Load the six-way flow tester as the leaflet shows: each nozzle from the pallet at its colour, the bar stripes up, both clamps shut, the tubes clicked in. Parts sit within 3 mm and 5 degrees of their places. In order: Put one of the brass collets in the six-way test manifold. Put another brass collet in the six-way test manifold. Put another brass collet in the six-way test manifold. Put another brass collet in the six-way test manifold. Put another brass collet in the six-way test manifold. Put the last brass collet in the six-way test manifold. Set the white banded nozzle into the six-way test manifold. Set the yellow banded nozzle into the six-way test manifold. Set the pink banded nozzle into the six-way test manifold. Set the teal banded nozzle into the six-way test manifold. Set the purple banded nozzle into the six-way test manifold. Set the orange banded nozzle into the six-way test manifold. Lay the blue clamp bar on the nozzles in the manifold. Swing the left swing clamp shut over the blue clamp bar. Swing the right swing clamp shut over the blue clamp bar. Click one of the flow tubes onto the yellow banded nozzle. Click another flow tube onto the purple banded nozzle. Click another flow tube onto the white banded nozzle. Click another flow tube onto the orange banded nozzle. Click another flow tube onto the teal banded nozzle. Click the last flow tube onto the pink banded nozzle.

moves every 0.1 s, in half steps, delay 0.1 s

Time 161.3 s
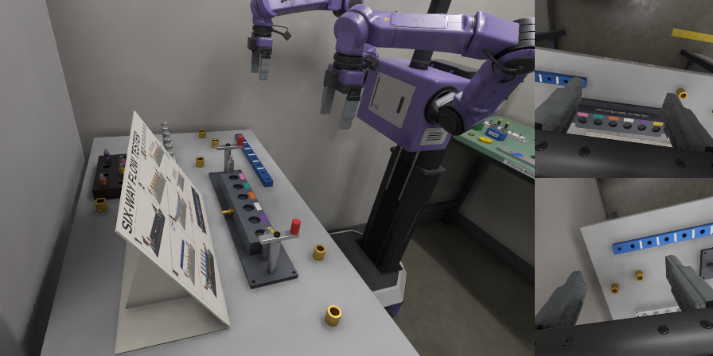C532 R498567532500600500532500405094e573503569 L550568438500600500532500405094e632512418

hold
R500494500 L500494500
R500480500e500482500 L500480500e500482500
R500460500e500464500 L500460500e500462500
R500442500e500446500 L500442500e501446503
R502436501e500440500 L502436501e501438503
R502438501e500440500 L502438501e500440500
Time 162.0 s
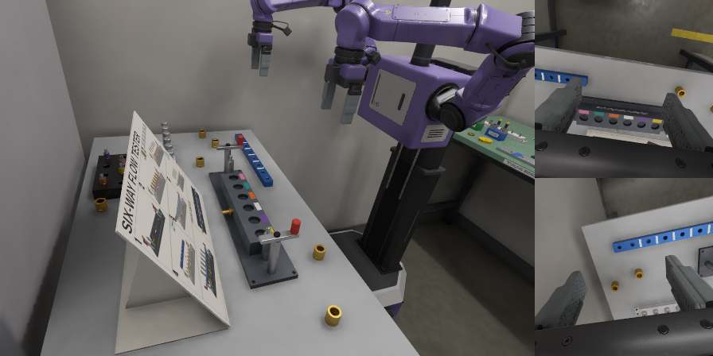C532 R498563532500600500532500405094e573500569 L550563438500600500532500405094e632508418

R500452500e500446500 L500452500e499448497
R500472500
hold
hold
hold
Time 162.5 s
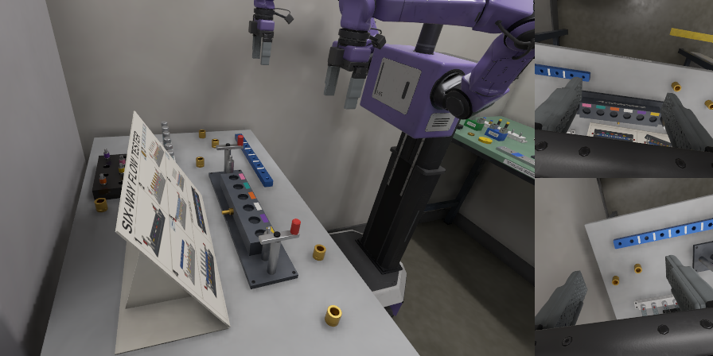C532 R498554532500600500532500405094e573491569 L550555438500600500532500405094e632500418

hold
B501500501
B503500507
L500500500 B507500517
B511500529
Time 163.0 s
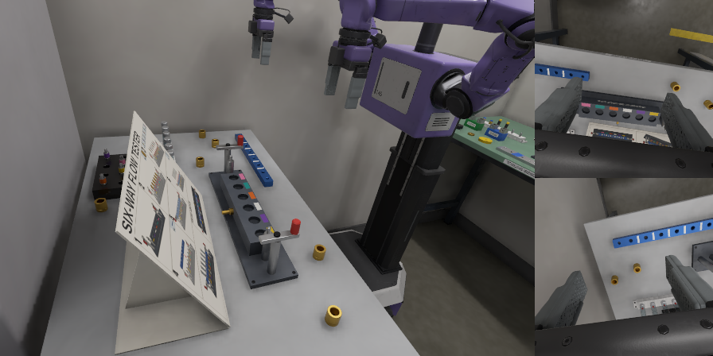C532 R498554531500600500533500406094e572491569 L551555437500600500533500406094e632499418

R498500495 L500502496 B516501539
B520501548
R498500495 B524501556
B527501563
R499500497 L501500498 B529502571
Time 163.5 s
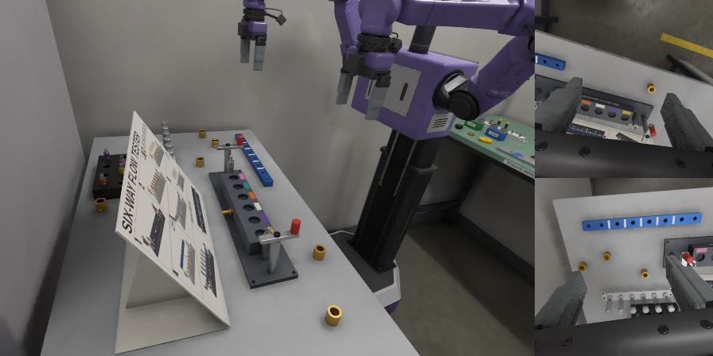C532 R490554499500600500550500413094e556491549 L559555416500600500550500413094e643499412

B532502578
B534503582
B535503584
B536503586
R503500500 L503500500 B536503585
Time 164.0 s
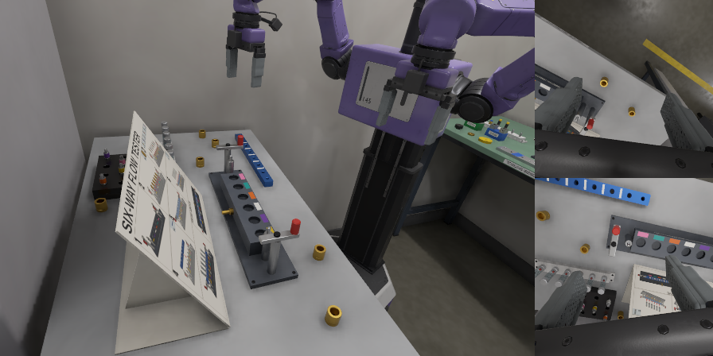C532 R489554452500600500570500429094e542491522 L578555390500600500570500429094e658499409

B536503585
B535503583
B534503579
B531503575
B529502569
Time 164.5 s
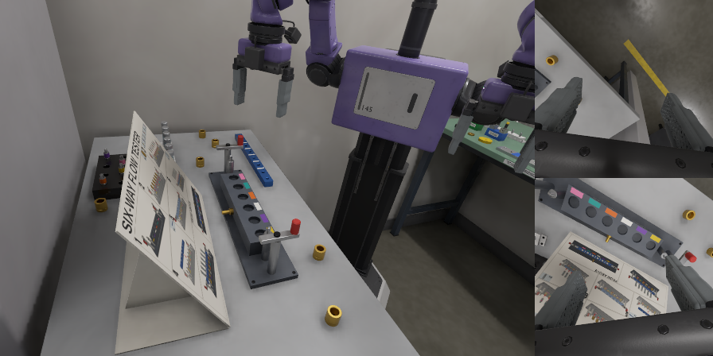C532 R505554397500600500589500455094e533491476 L609555366500600500589500455094e681500410

B526502561
B523502553
L497498503 B519501545
R499498502 B515501535
B510501525
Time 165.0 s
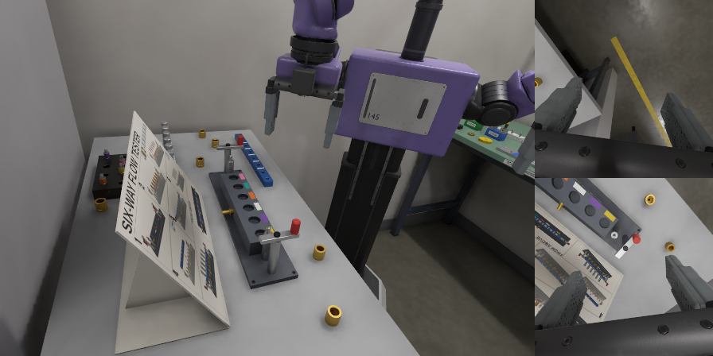C532 R520554370500600500596500470094e534491455 L627555358500600500596500471094e691500412

R497498505 B506501516
R495498507 L496498503 B503501505
B505501493
R496500503 B511500480
B518500465
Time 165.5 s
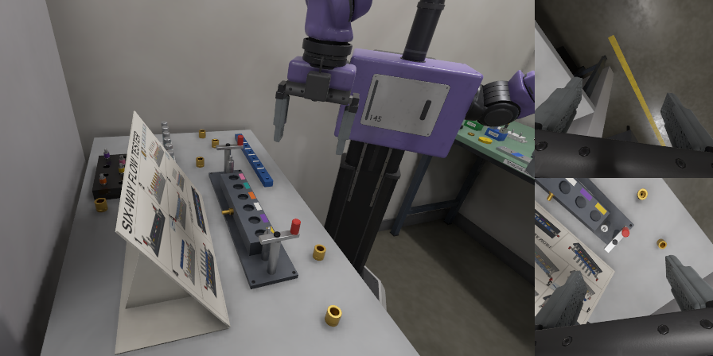C532 R522554366500600500596500473094e534491448 L630555356500600500596500473094e693499412

R495504495 L495502493 B525500452
R493504495 L493502493 B531499440
R494502499 B536498429
B540497421
L494500502 B543497417
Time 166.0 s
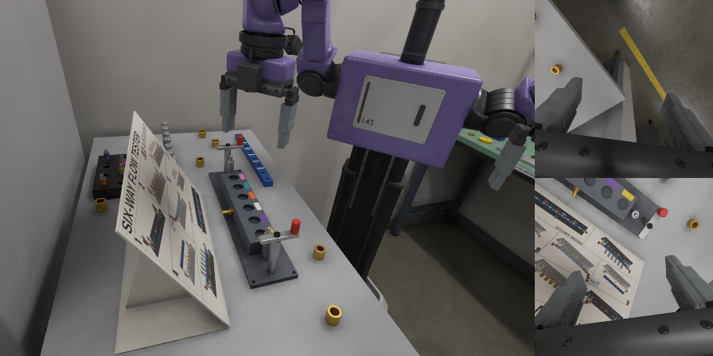C532 R496554370500600500590500456094e524490449 L600555340500600500590500456094e675499388

B545496413
R498500501 B545496412
L498500501 B545496413
B544496418
B541496422
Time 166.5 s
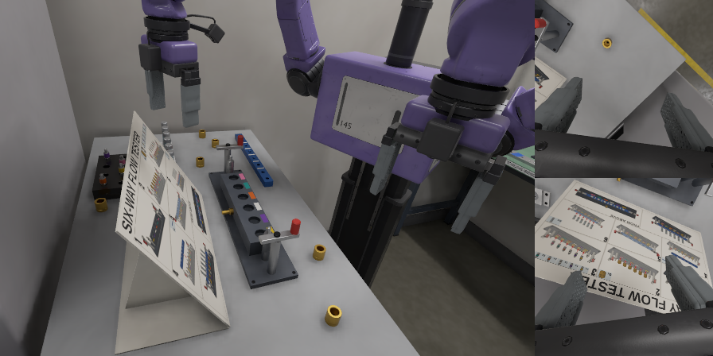C532 R458554386500600500574500432094e508490454 L549555328500600500574500432094e635499353

B537497431
B532497441
R504498501 B527498452
R504498498 L506498500 B520498464
B513499478
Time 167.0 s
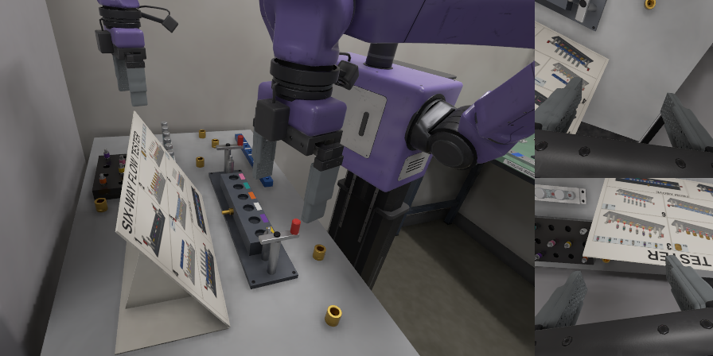C532 R433554406500600500557500418094e497490462 L509555329500600500557500418094e596499334

L508498499 B506499490
R507496498
L508498499
R504498498
hold
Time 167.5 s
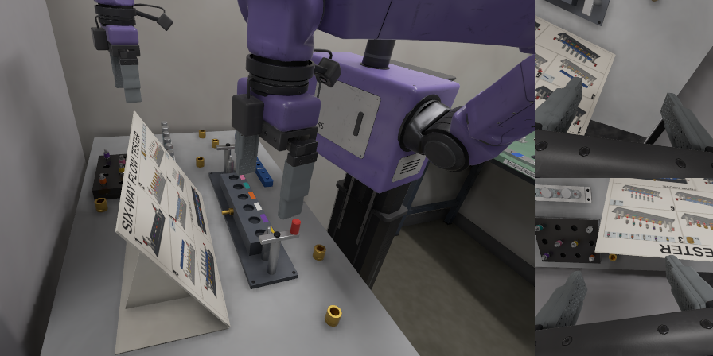C532 R431554409500600500555500416094e494491463 L506555330500600500555500416094e589499331

hold
hold
hold
hold
B500500500 E494506
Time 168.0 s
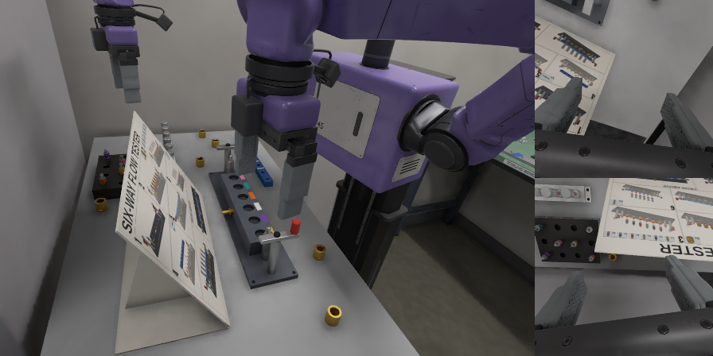C532 R431554408500600500555500416094e494491463 L505555330500600500555500416094e589499331

E478522
E461538
E457542
hold
hold
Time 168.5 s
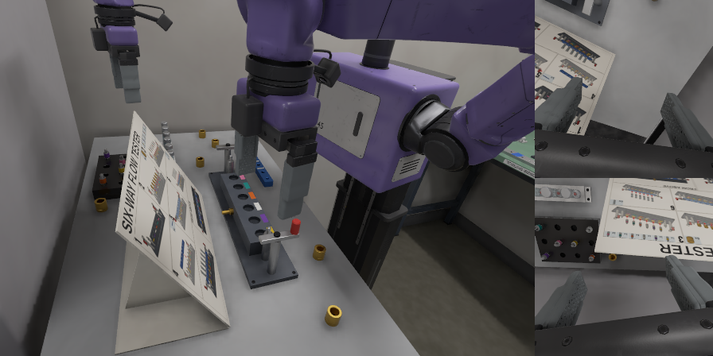C532 R431554408500600500555500416094e494491463 L505555330500600500555500416094e589499331

hold
hold
hold
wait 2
R503500511500492500500 L506510501500508500464
R508500523500484500500 L514520503500516500500
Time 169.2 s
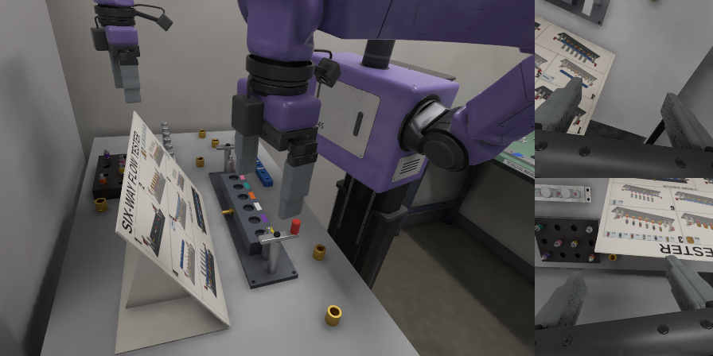C532 R431554408500600500555500416094e494491463 L505555330500600500555500416094e589499331

R514500540500470500500 L524536507500530500500
R520498555500460500500 L532548509500540500500
R524498567500452500500 L538558510500548500500
R526498572500448500500 L541562509500552500500
R526498572500446500500 L541564509500554500500e536548461
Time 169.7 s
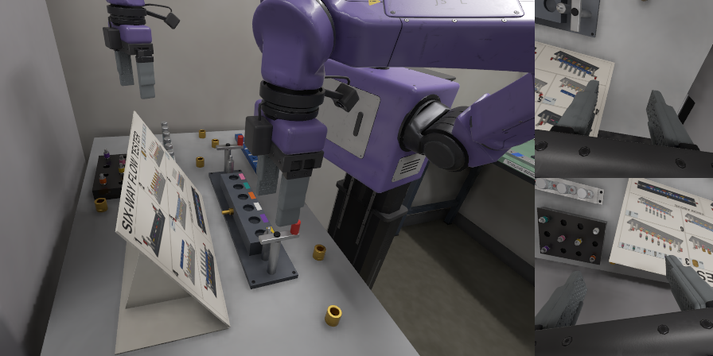C532 R434554417500600500571500430094e496487470 L510563331500600500536500407058e593503327

R526500572500446500500 L541566509500554500500e535552462
R526500572500446500500 L541566509500554500500e537554463
R526500572501446498500 L542566508500554500500
R528500573503446499500e493508602 L542564510500554500500
R528500573503446499500e460538636 L542564510500554500500
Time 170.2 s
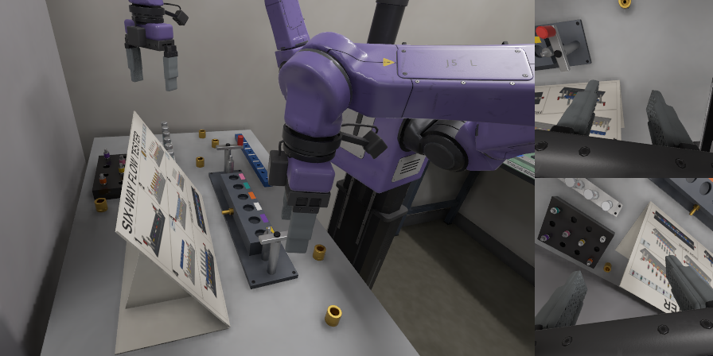C532 R439554431500600499591500459094e499484485 L518575332500600500501500400058e600512321

R525500574501446498500e435568659 L542566510500554500500
R523498573500446500500e428592659 L540566511500554500500
R519498575500448500500e434606644 L540566511500554500500
R520498574499448502500e445612625 L541566509500554500500
R523498573502448501500e456612606 L543566509500554500500
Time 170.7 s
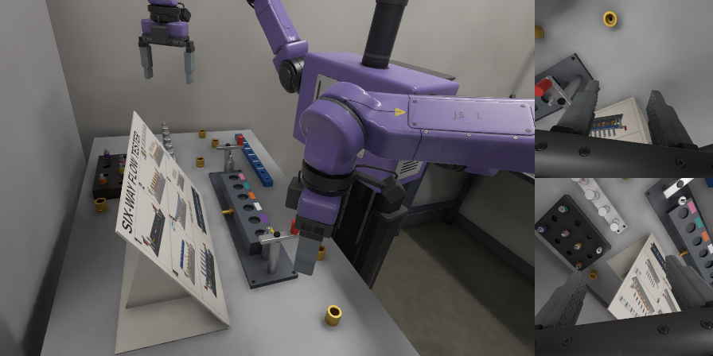C532 R444554444501600500600499494094e490495512 L525587334500600500466500406058e607522316

R523498568502450501500e466606589 L543566509500554500500
R521498560502456501500e476590567 L542566510498554499500
R514500549500466500500e485570547 L541564509498554499500
R509500533501478498500e491544527 L541564509498554499500
L542564508500554500500
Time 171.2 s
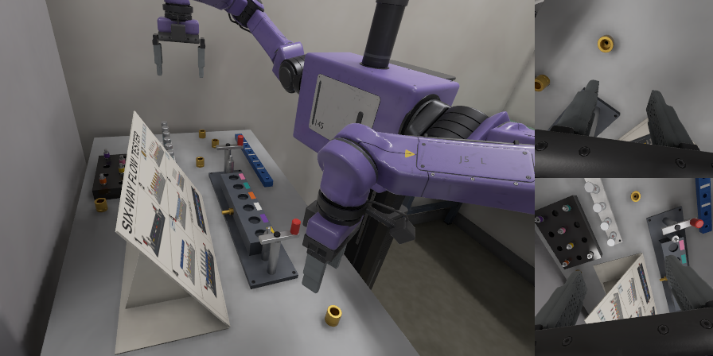C532 R448554457500600499597501524094e484516531 L534601336500600500433500426058e614535313

L543566509500554500500
L543566509500554500500
L541566509500552500500
L538564510500550500500
L530560508500540500500
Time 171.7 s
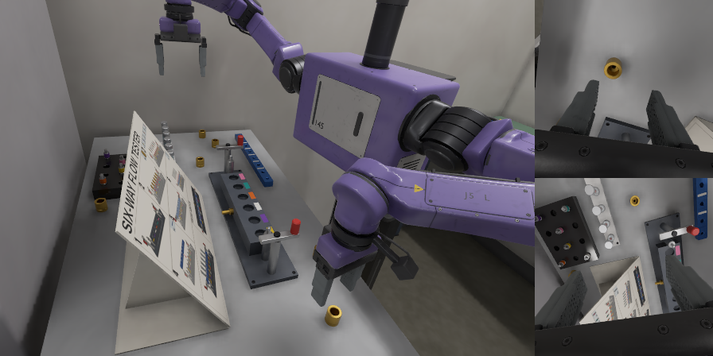C532 R448553457500600500597500526094e483517531 L541612337500600500413500451058e620542314

L522554506500528500500
L512538502
hold
hold
hold
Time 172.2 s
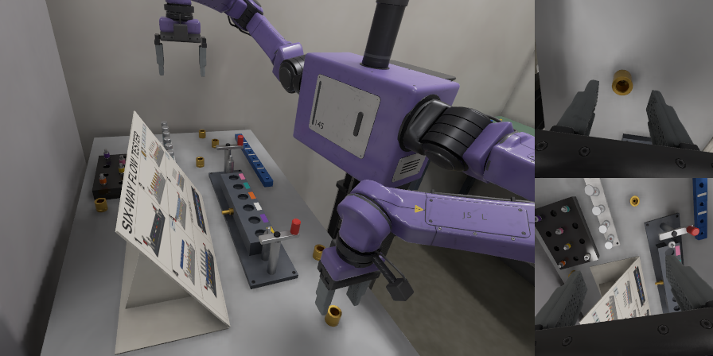C532 R448553457500600500597500526094e483517531 L545621338500600500406500465058e623547315

R500500500
hold
L502502501
L502514501
L502528501
L503540502499500497500
L502544501
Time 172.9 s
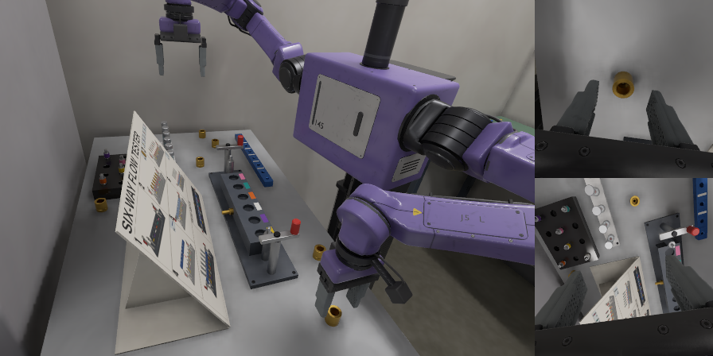C532 R448553457500600500597500526094e483517531 L545623338500600500406500465058e623547315

L502540501
L502532501
L502520501
hold
L500504500
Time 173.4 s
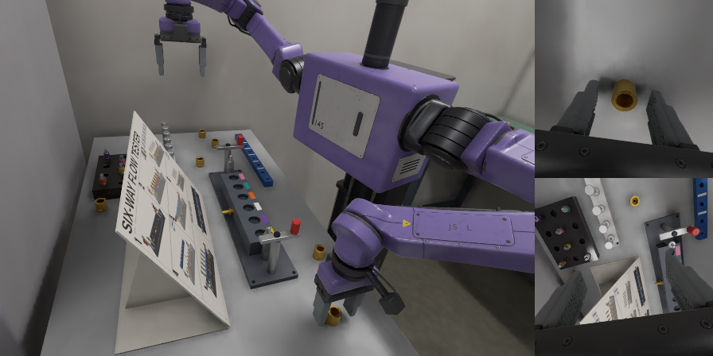C532 R448553457500600500597500526094e483517531 L545630338501600500406501465058e620546313

L500502500500502500460
L500500500500502500460
L500500500500500500460
L500500500500500500490
L500496500500500500490
L500478500500500500490
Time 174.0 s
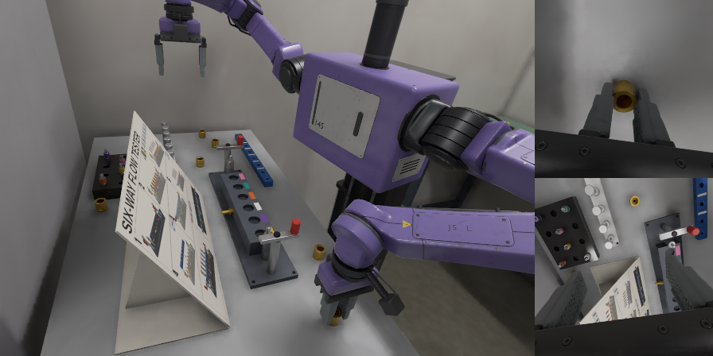C532 R448554457500600500597500526094e483517531 L545630338501600500406501465027e620546313

L494454503
L468428512
L440410525e433438488
L411402535
R497502501 L393400543
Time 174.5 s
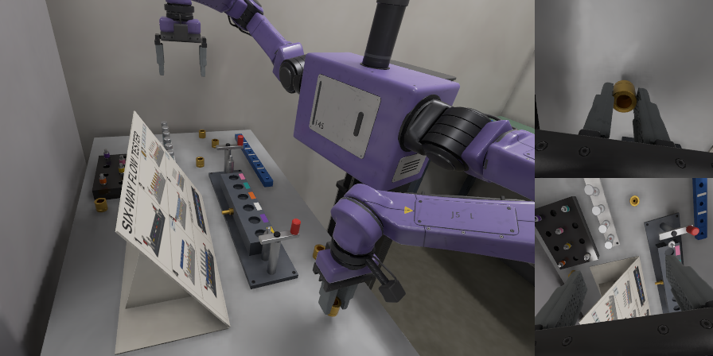C532 R448553457500600500597500526094e483517531 L542621340500600500406500465027e618543313

L384400547
L383402553
L394402566
L408408581e396424538
L428430606e400436542
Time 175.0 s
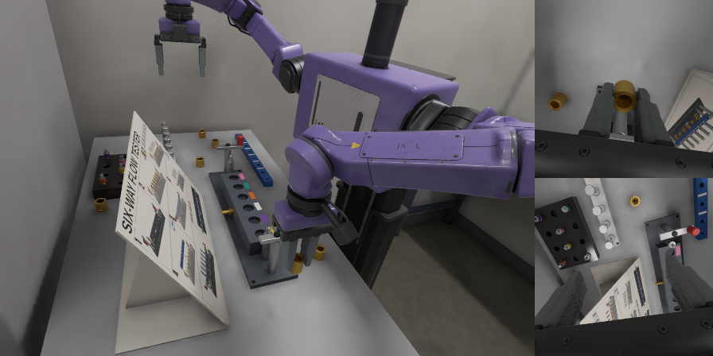C532 R448554457500600500597500526094e483517531 L522603348501600499406501465027e594524314

L446460628e397446547
L459498642e390458552
L466530642e383474556
L474570619e388500547
L480600588e400524535
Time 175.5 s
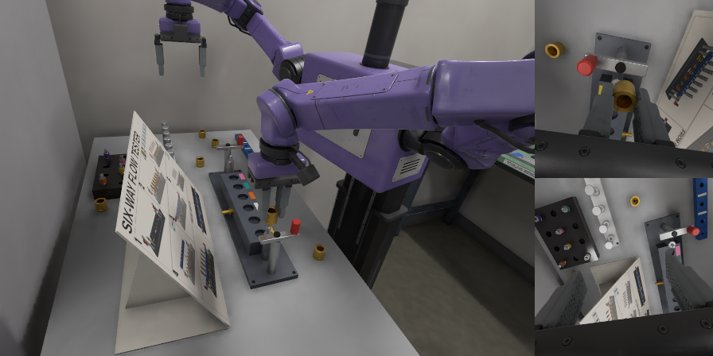C532 R448554457500600500597500526094e483517531 L511596371501600499406501465027e574513324

L490608554e422536520
L496594528e443540511
L500562512
L502534505
L502514501
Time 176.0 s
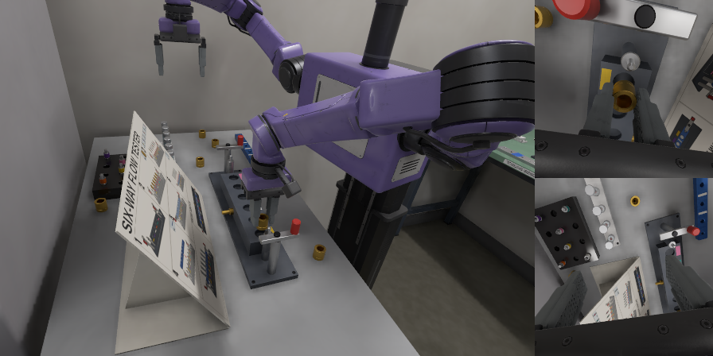C532 R448554457500600500597500526094e483517531 L508613382501600500406501465027e559518329

hold
hold
hold
L499510497
L499520497
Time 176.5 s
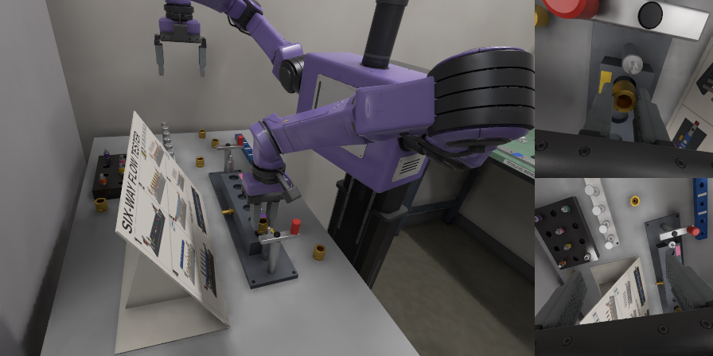C532 R448554457500600500597500526094e483517531 L508614382501600500406501465027e558519328

L499530497
L500532500
L500524500
hold
L500506500
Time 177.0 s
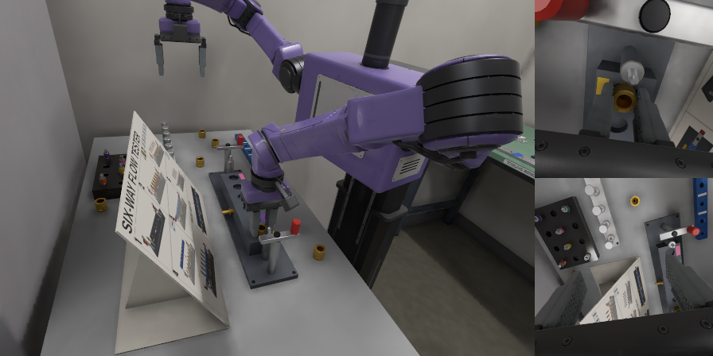C532 R448554457500600500597500526094e483517531 L508619382501600500406501465027e556521329

hold
hold
hold
L500502500500500500514
hold
hold
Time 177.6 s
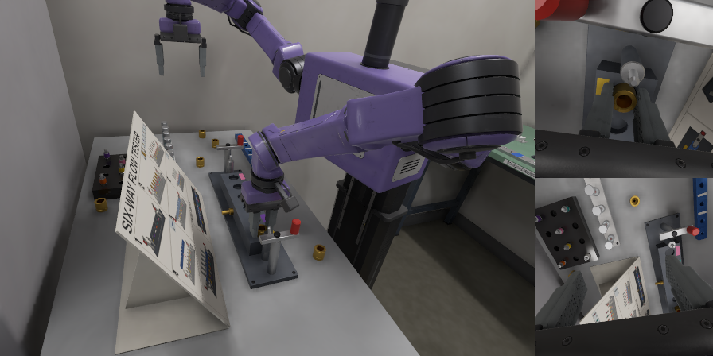C532 R448554457500600500597500526094e483517531 L508620382501600500406500465035e556521329

hold
L500496500
L500480500
L502456497
L509426484500496500500e545468489
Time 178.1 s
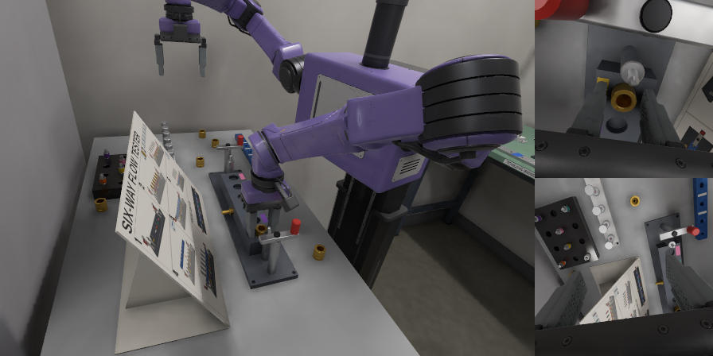C532 R448554457500600500597500526094e483517531 L508619382500600500406500465041e556521329

R504502498500500500464 L516402468500492500500e571458480
R519510488e494506499 L528388447500488500500e596458472
R536522472e486512497 L535384430500484500500e614460470
R562540452500498500500e476520489 L543386416500480500500e625470470
R581556433e465524480 L546392407501476498500e630480473
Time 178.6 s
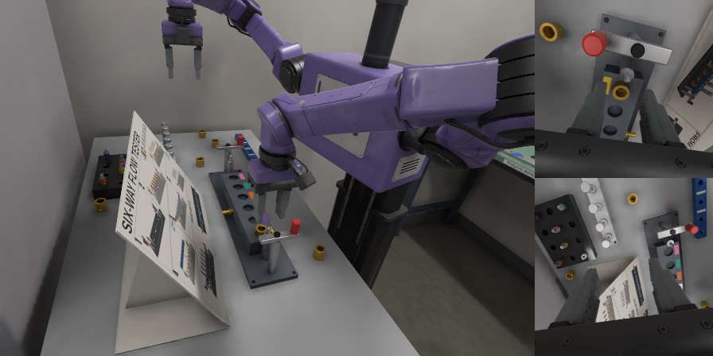C532 R451555455500600500597500526058e483518531 L512600374500600500409500459041e569514325

R597566422500496500500e460520468 L550400400501476498500e631492476
R605572417e462506458 L552406396501474498500e628504481
R608574414e466486446 L554410393499474497500e623512485
R611576414498496499500e471470433 L555412391498472499500
R614576413e473460418 L556412389498472499500
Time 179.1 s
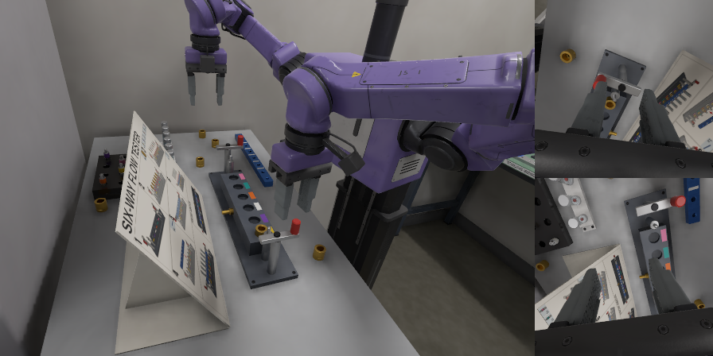C532 R468568440500600501596500528058e476520525 L521582355500600500417500445041e594513320

R614576413498496499500e479450403 L557414387498472499500
R614578413 L557414387501472498500e582542494
R612578412498496499500 L557414387501472498500e566554489
R612578412 L556416389501472498500e551556487
R612576412498496499500 L552420392499474497500e540546490
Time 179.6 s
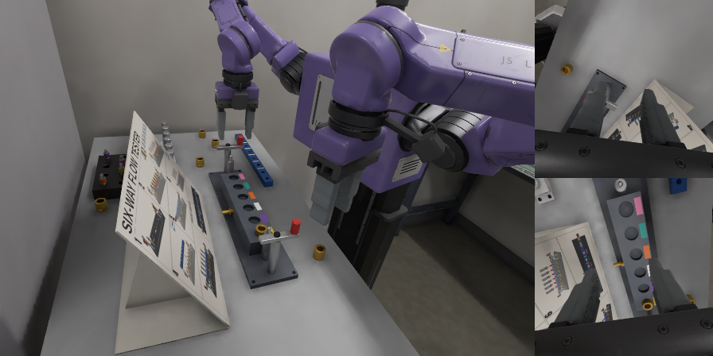C532 R489582424500600501596500530058e472511506 L531565335499600501428500431041e612519318

R612576412 L545432408498478499500
R612576412498496499500 L534446427498482499500
R612576412e523494334 L524466454
R612578412497496498500e534506335
R612578412497496498500e543518338
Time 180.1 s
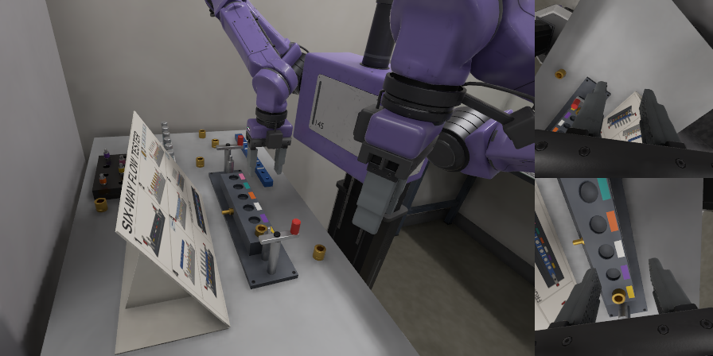C532 R510597407499600502595500532058e473505476 L538554320499600500437500422041e618525318

R612578412e555526343
R612576412e564536350
R614576413497496501500e569548358
R612576412e571562368
R607574416e574568381
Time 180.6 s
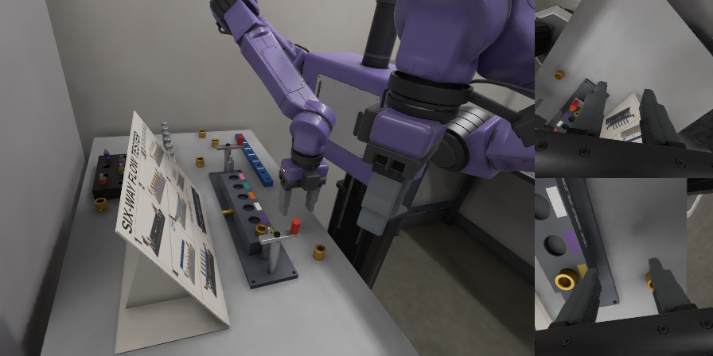C532 R530611391500600501594500534058e482510446 L539554319500600500437500422041e619525318

R587570432
R562562452498498499500
R534544473
R515526486
hold
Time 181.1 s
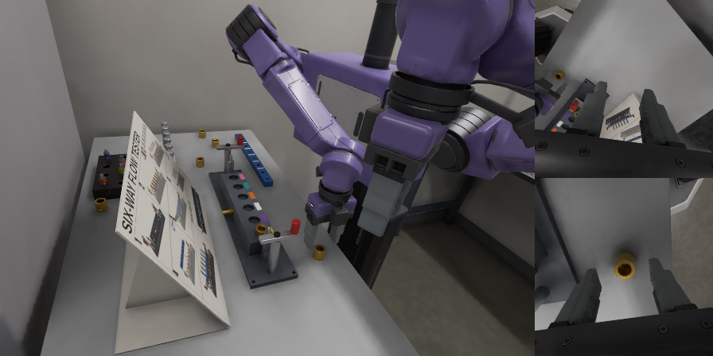C532 R544623380500600501594500535058e493521429 L539554319500600500437500422041e618525318

hold
hold
hold
R500514500498500499500
R500528500e492524493
R500536500e489532491
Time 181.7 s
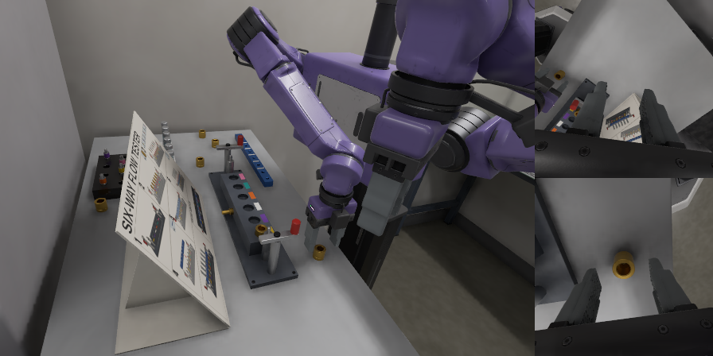C532 R544624380500600501594500535058e494522428 L539554319499600500437500422041e618525318

R499532497e487538490
R498522499e490526494
Re492516498
hold
R502502501497502501460
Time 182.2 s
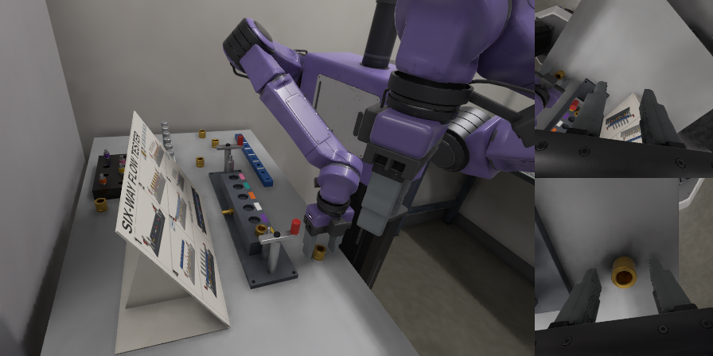C532 R544629380500600500594500535058e492527426 L539554319500600500437500422041e619525318

R500500500498500499460
R500500500500500500460
R500500500500500500473
R500498500
R500482500
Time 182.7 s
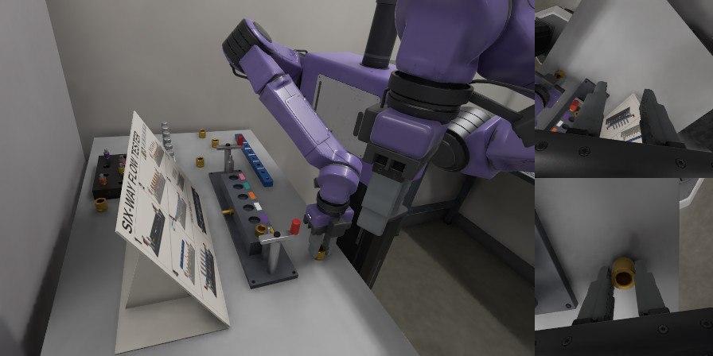C532 R544629380500600500594500535027e492527426 L539554319500600500437500422041e619525318

R496462502
R473444515
R447436532e451460555
R417440549e432460576
R397446559e420464593
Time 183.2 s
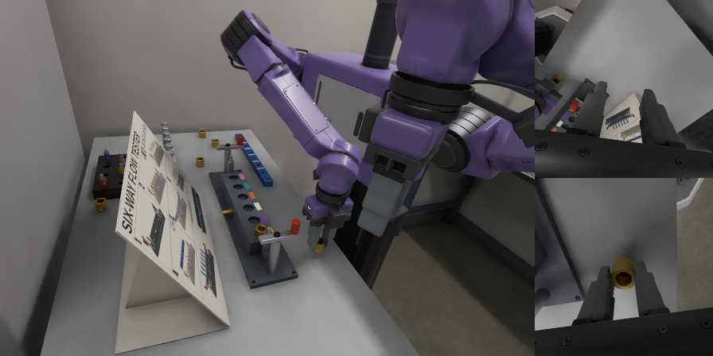C532 R542623381500600499594500535027e490523430 L539554319499600500437500422041e619525318

R386454567e420468604
R383460569e422474612
R381466573e428480618
R381474573e434488621
R379480572e442496623
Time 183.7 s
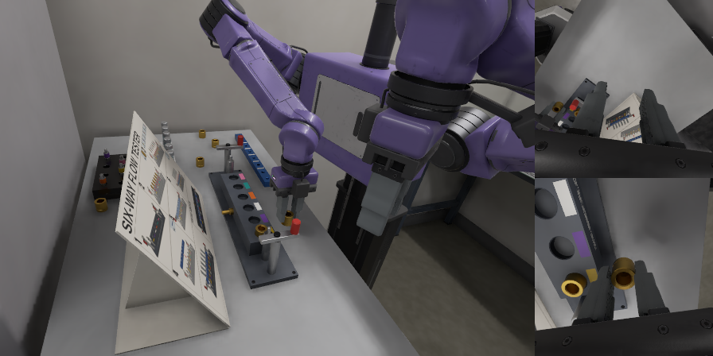C532 R521614393500600499594500535027e475517449 L539554319499600500437500422041e619525318

R385488568e450504617
R407502555
R436516540
R464520523
L501500498
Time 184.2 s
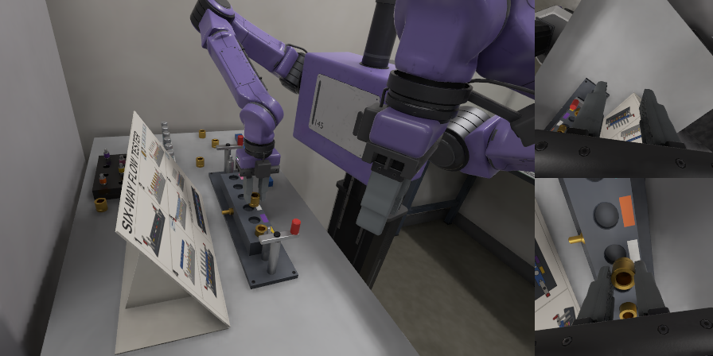C532 R502612404500600499594500535027e466517469 L538554319499600500437500422041e619525318

hold
hold
hold
R497508501
R498518499
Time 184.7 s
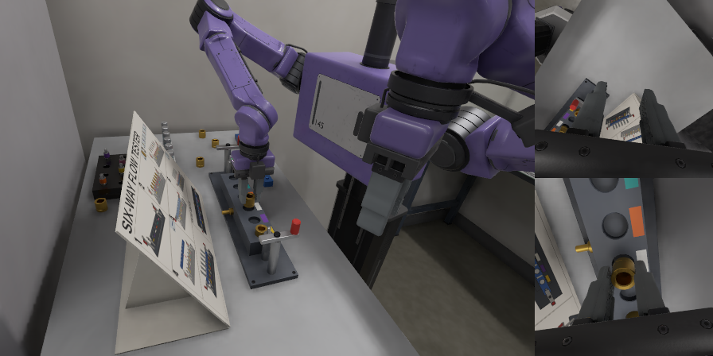C532 R500614406500600499594500535027e465518471 L538554319500600500437500422041e618525318

R498528499
R500534500
R500526500
hold
hold
